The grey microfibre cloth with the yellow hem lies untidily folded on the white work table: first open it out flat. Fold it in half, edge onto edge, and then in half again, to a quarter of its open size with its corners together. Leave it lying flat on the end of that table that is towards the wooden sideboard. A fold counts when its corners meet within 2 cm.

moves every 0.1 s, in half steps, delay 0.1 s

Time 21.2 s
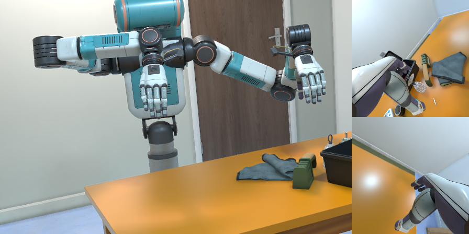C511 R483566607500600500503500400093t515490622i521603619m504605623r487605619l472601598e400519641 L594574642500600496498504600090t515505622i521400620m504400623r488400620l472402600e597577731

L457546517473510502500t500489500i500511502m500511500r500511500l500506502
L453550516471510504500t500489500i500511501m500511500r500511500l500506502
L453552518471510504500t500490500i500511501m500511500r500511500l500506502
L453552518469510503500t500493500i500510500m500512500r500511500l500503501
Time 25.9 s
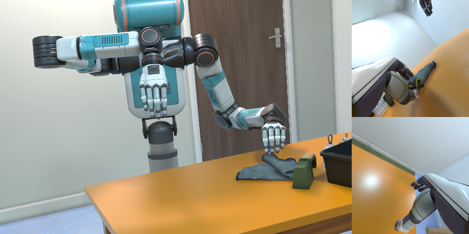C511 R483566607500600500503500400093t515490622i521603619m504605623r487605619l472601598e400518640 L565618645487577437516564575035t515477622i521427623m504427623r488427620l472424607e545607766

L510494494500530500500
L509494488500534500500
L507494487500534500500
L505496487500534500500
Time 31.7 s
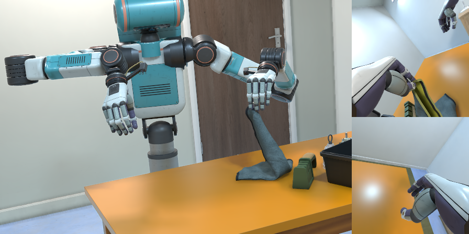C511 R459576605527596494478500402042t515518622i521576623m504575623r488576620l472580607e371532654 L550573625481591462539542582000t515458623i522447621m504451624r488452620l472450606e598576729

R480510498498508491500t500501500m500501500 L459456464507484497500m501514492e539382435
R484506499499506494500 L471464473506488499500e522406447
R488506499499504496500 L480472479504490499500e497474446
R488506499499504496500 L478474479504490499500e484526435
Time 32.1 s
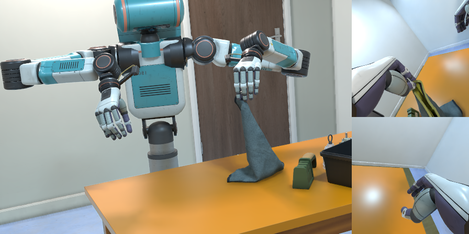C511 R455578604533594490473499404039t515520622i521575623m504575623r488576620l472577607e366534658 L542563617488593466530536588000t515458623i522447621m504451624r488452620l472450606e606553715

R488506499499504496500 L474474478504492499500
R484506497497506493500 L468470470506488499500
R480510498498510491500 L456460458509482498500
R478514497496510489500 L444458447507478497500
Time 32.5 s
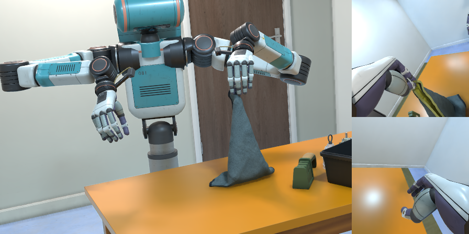C511 R452580604537592487469499405040t515520622i521575623m504575623r488576620l472577607e363536660 L537558611491595469523532592000t515458623i522447621m504451624r488452620l472450606e600560698

R484516497497510487500 L438468437505474497500
R488514497494510489500 L435480432502470498500
R493516496494510489500 L433488430500468498500
R493518496495512487500 L434494428498468500500
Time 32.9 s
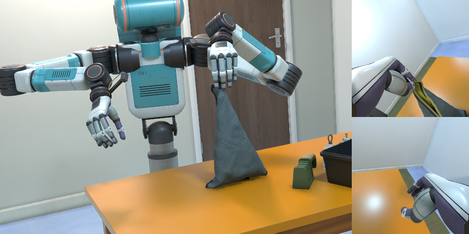C511 R449583603543588481462499408040t515520622i521575623m504575623r488576620l472577607e360540664 L524551598498596473505527596000t515458622i522447621m504451624r488452620l472450606e583561669

R493516496493512486500 L436494429498468500500
R495514497494510489500 L437496431498470500500
R494514499494508489500 L439496431498470500500
R494512499494508490500 L449496442500474500500
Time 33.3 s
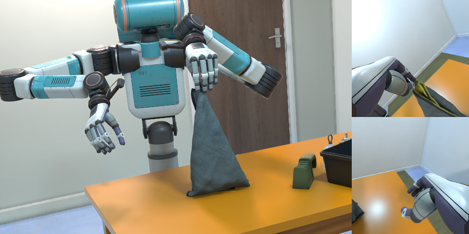C511 R447587602550583474454500411040t515520622i521575623m504575623r488576620l472577607e358544667 L509550582505596473481527594000t515457622i522447621m504451624r488452620l472450606e562557652

R496510499497506493500 L464496459500482500500
R500504500499504496500 L481498475498490500500
L494500490
hold
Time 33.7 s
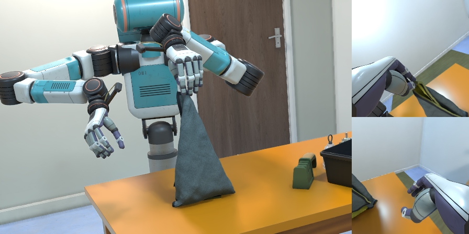C511 R447589601553579469450500413040t515520622i521575623m504575623r488576620l472577607e358546668 L501549572510596474468527591000t515457622i522447621m504451623r488452620l472450606e548553644

hold
hold
hold
hold
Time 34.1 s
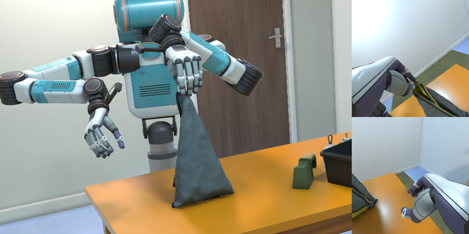C511 R447589601553579469450500414040t515520622i521575623m504575623r488576620l472577607e358546668 L501549572510596474468528590000t515457622i522447621m504451623r488452620l472450606e548553645

L498498500
hold
hold
hold
hold
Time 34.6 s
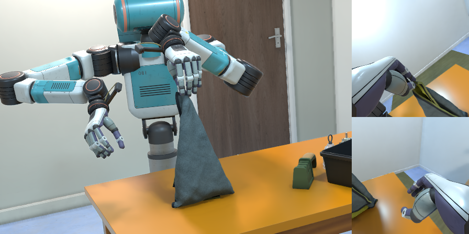C511 R447589601553579469450500414040t515520622i521575623m504575623r488576620l472577607e358546668 L500549572510596474468528590000t515457622i522447621m504451623r488452620l472450606e548553644

L500500500
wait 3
R502500500 L500498502
R509506496500494500500 L501498506
R519514490500488500500 L499498514
R533524483498480498500e513504487 L499498524
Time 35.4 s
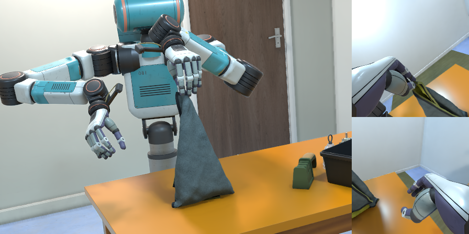C511 R448590600554579471453500412040t515520622i521575623m504575623r488576620l472577607e358547668 L500549572510596474468528590000t515457622i522447621m504451623r488452620l472450606e548554645

R545532473498472498500 L497498534
R552536468498468498500 L495498540e509502504
R554540467498468498500 L495500540e510502502
R554540467498468498500 L496498538
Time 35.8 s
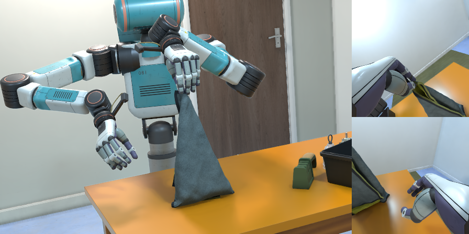C511 R457596595560578481469500405040t515520622i521575623m504575623r488576620l472577607e362549663 L500549579510596474468528590000t515457622i522447621m504451623r488452620l472450606e550555645

R552536470500468498500 L496498536
R538526478500476498500 L498498528e508494502
R523516487498486498500 L498498518e512486503
R511506494 Le506488501
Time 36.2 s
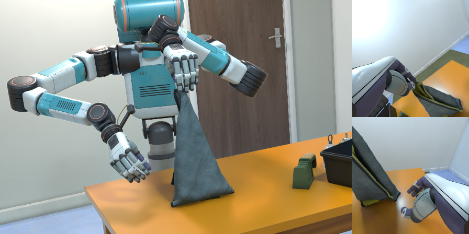C511 R469605589564577496493500400040t515520622i521575623m504575623r488576620l472577607e370551657 L499549587510596474468528590000t515457622i522447621m504451623r488452620l472450606e551555646

R502502498500498500500
hold
hold
hold
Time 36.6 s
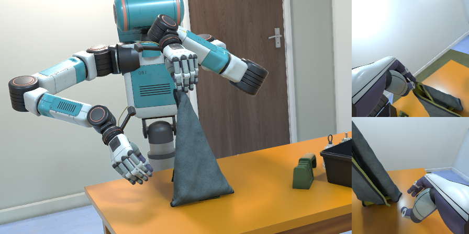C511 R470605588564577497495500400040t515520622i521575623m504575623r488576620l472577607e371551656 L499549587510596474468528590000t515457622i522447621m504451623r488452620l472450606e552553646

L500498502
R500498502
L500498502
hold
L500498502
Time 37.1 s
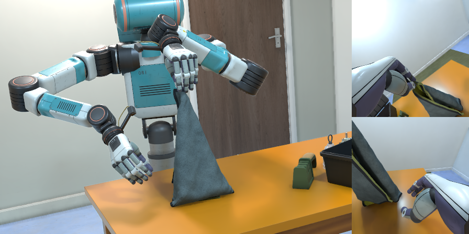C511 R469605589564577497495500400040t515520622i521575623m504575623r488576620l472577607e371551656 L499549587510596474468528590000t515457622i522447621m504451623r488452620l472450606e552553646

hold
hold
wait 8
R508500502t500502500i500497500m500498500r500497500l500498500
R516502503500498500500t500505500i500494500m500495500r500494500l500495500
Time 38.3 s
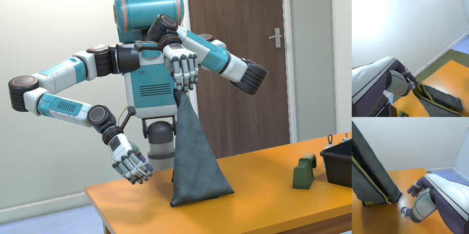C511 R470605589564577497495500400040t515520622i521575623m504575623r488576620l472577607e371551656 L499549587510596474468528590000t515457622i522447621m504451623r488452620l472450606e552553646

R528504504500496500500
R536508504500496500500t500504500i500495500m500495500r500495500l500495500
R540510505500496500500t500503500m500499500
R540508505500496500500t501516495i500491498m500496498
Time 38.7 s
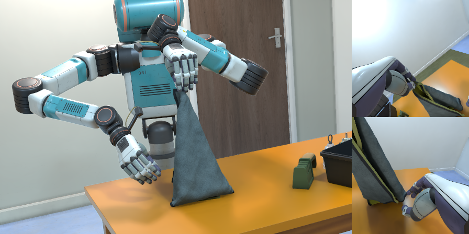C511 R476607589564577499497500400029t515525622i521569623m504569623r488570620l472571607e374552653 L499549587510596474468528590000t515457622i522447621m504451623r488452620l472450606e552553646

R536506504500496500500t500502500i500499500m500499500
R532506503i500502500
R528506502
R528506502i500502500
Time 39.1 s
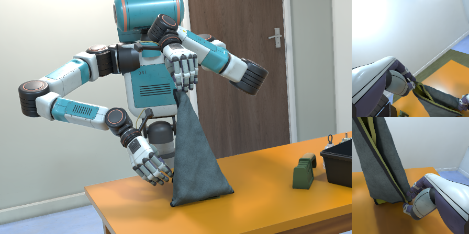C511 R483608590564577500500500400021t515530621i521566623m504568622r488569620l472570607e380555650 L499549587510596474468528590000t515457622i522447621m504451623r488452620l472450606e552553646

R524506501e521504488
R522504501
R516502500
R512502503
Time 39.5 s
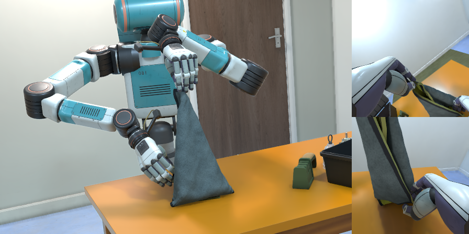C511 R489610590564577500500500400025t515528622i521568623m504568623r488569620l472570607e385556648 L499549587510596474468528590000t515457622i522447621m504451623r488452620l472450606e552554646

R506500501
hold
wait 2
Rt500503500i500498500m500497500r500495500l500495500
Rt500505500i500497500m500495500r500494500l500494500
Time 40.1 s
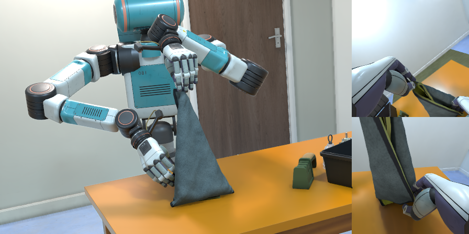C511 R491610590564577500500500400025t515528622i521568623m504568623r488569620l472570607e386557647 L499549587510596474468528590000t515457622i522447621m504451623r488452620l472450606e552554646

Ri500497500m500495500r500494500l500494500
Rt500504500i500497500m500495500r500494500l500496500
Rt500504500i500497500m500495500r500494500l500497500
Rt500504500i500497500m500495500r500494500l500497500
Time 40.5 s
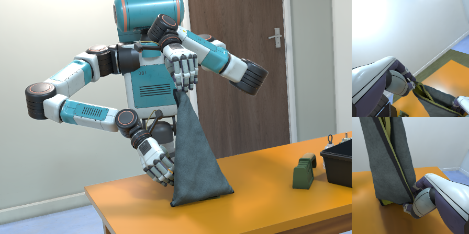C511 R491610590564577500500500400016t515532622i521565623m504563623r488562620l472564607e386557647 L499549587510596474468528590000t515457622i522447621m504451623r488452620l472450606e552554646

Rt500504500i500496499m500495500r500494500
Rt500504500i500496499m500495500r500494500l500498500
Rt500504500m500495500r500494500l500497500
Rt499504500i500500501m500495500r500494499
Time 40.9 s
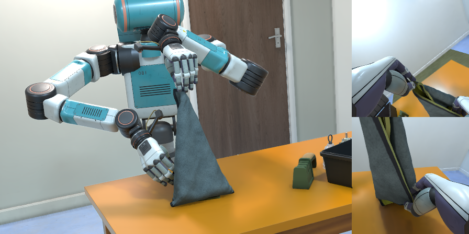C511 R491610590564577500500500400006t516537622i521560622m504556623r488554620l472561607e386557647 L499549587510596474468528590000t515457622i522447621m504451623r488452620l472450606e552554646

Rt499504500m500495500
Rt500504500m500495500l501498500
Rt500505500i500498500m500495500l501498500
Rt500506499i500496499m500495499r500499500l500497500
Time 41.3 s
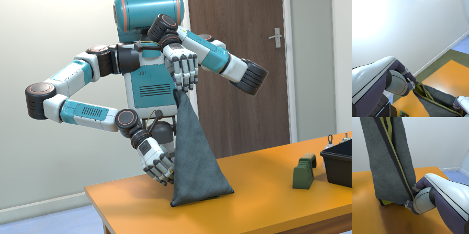C511 R491610590564577500500500400001t515540623i521560622m504552624r488549619l472558607e386557647 L499549587510596474468528590000t515457622i522447621m504451623r488452620l472450606e552554646

Rt500507499i500495499l500496499
Rt500508499i500496499l500495499
Rt500503498l500495499
Ri500496499l500499500
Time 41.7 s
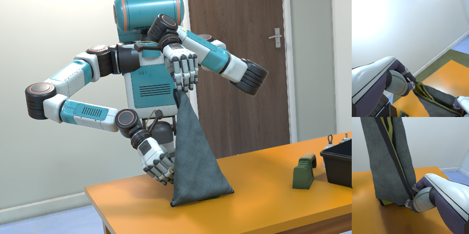C511 R491610590564577500500500400000t515541624i521557622m503552625r488548619l472553607e386557647 L499549587510596474468528590000t515457622i522447621m504451623r488452620l472450606e552554646

Rt500502498i500495499l500498500
Ri500495499
Rt500503499i500495499
hold
Ri499494498
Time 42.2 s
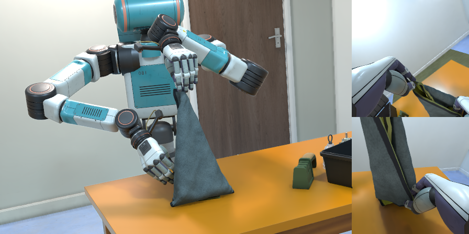C511 R491610590564577500500500400000t515539623i522554621m504550624r488548619l472550606e386557647 L499549587510596474468528590000t515457622i522447621m504451623r488452620l472450606e552554646

Rt501511496m501495498
Rt503526487i498487495m501491495
Rt506538477i498480491m502487493
Rt507541473i498478489m502485492
Rm503486492
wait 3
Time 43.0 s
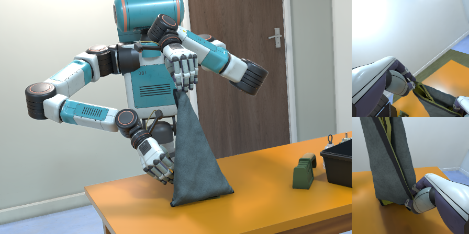C511 R491610590564577500500500400000t516542622i522554621m503548623r488548619l472550606e386557647 L499549587510596474468528590000t515457622i522447621m504451623r488452620l472450606e552554646

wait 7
R489488504497502503500 L497498493
R476474507496502509500 L492496482
R457456511493504515500 L485492466498500500500
R442442514492508519500 L482490453496500499500
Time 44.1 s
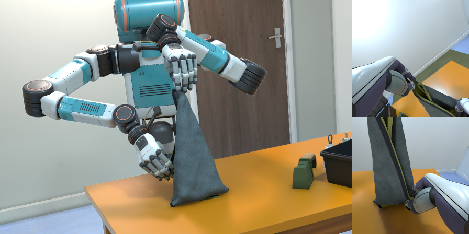C511 R487607591560580497498498400000t516542622i522554621m503548623r488548619l472550606e384555648 L497548584510596474468528590000t515457622i522447621m504451623r488452620l472450606e551553646

R433434516491510523500 L479490448494500499500
R431430517491508525500 L477490446494500499500e472478488
R431428517491508525500 L478488442494500499500
R431426516491510525500 L478488444494500499500
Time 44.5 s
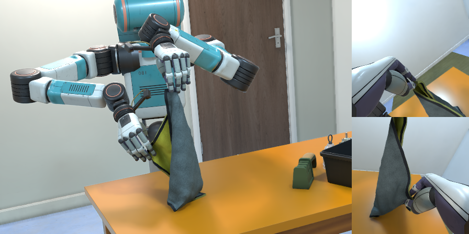C511 R471592594546588487492489401000t516542622i522554621m503548624r488548619l472550606e375544652 L493546572511595471468531589000t515457622i522447621m504451623r488452620l472450606e545549643

R438424511492510527500e478438516 L475490445494498499500
R445420506494512525500e487434512 L475492447
R451412501496516526500 L472492449498498500500
R458408497498516526500 L470492452498496500500
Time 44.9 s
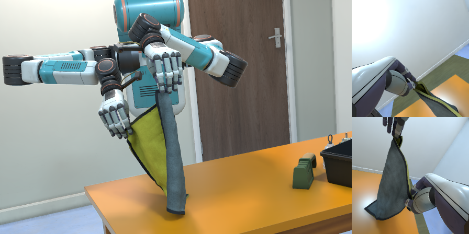C511 R457575596527594478486481403000t516542622i522554621m503548624r488548619l472550606e369531656 L487545559512594469467533588000t515457622i522447621m504451623r488452620l472450606e536545640

R463406492501516525500 L468490452498494500500
R465404492501518525500 L468492452
R465408492499516524500 L467494454498496502500
R467416493499514522500 L470494459498496502500e442460502
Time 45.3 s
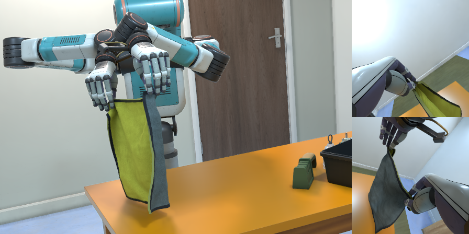C511 R448554594506597476478477405000t516542622i522554621m503548624r488548619l472550606e371518656 L480543548513594469464533587000t515457622i522447621m504451623r488452620l472450606e522539639

R475436494500512516500 L478494469498496500500e456462505
R486460499499508512500 L488494481e471470502
R494482501 L496498491e489488502
hold
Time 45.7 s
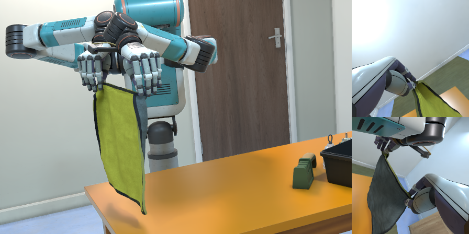C511 R442543593493597475474474407000t516542622i522554621m503549624r488548619l472550606e374509656 L476543542514594469462534586000t515457622i522447621m504451623r488452620l472450606e512531639

hold
hold
L502500498
hold
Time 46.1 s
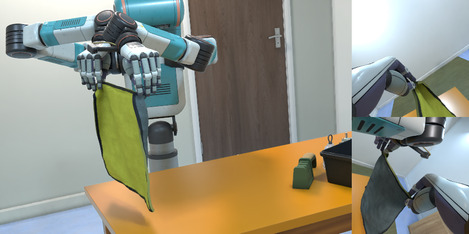C511 R442542593492597475473474407000t516542622i522554621m503549624r488548619l472550606e374508656 L476542542514594469462534586000t515457622i522447621m504451623r488452620l472450606e512531639

hold
hold
hold
hold
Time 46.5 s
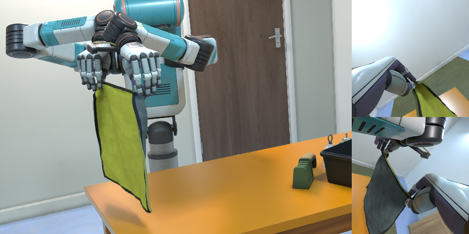C511 R442542593492597475473474407000t516542622i522554621m503549624r488548619l472550606e374508656 L476542542514594469462534586000t515457622i522447621m504451623r488452620l472450606e511530639

hold
hold
hold
hold
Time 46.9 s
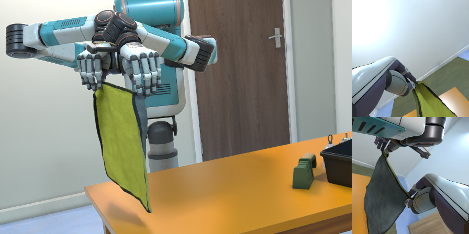C511 R442542593492597475473474407000t516542622i522554621m503549624r488548619l472550606e374508656 L476542542514594469462534586000t515457622i522447621m504451623r488452620l472450606e511530639

hold
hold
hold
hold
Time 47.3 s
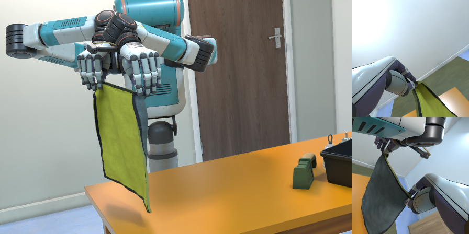C511 R442542593492597475473474407000t516542622i522554621m503549624r488548619l472550606e374508656 L476542542514594469462534586000t515457622i522447621m504451623r488452620l472450606e511530639

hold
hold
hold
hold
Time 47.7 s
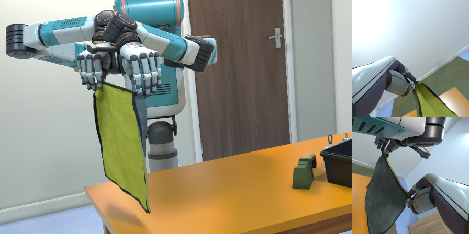C511 R442542593492597475473474407000t516542622i522554621m503549624r488548619l472550606e374508656 L476542542514594469462534586000t515457622i522447621m504451623r488452620l472450606e511530639

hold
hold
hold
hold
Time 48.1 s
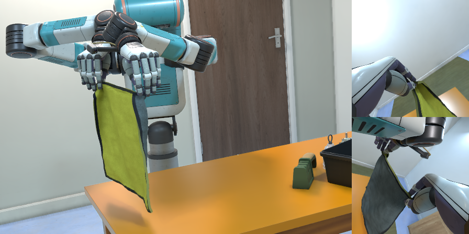C511 R442542593492597475473474407000t516542622i522554621m503549624r488548619l472550606e374508656 L476542542514594469462534586000t515457622i522447621m504451623r488452620l472450606e511530639

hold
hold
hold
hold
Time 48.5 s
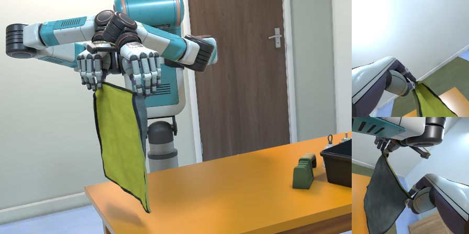C511 R442542593492597475473474407000t516542622i522554621m503549624r488548619l472550606e374508656 L476542542514594469462534586000t515457622i522447621m504451623r488452620l472450606e511530639

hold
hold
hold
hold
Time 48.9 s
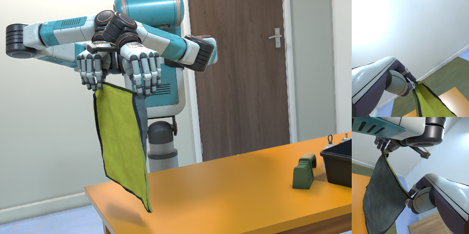C511 R442542593492597475473474407000t516542622i522554621m503549624r488548619l472550606e374508656 L476542542514594469462534586000t515457622i522447621m504451623r488452620l472450606e511530639

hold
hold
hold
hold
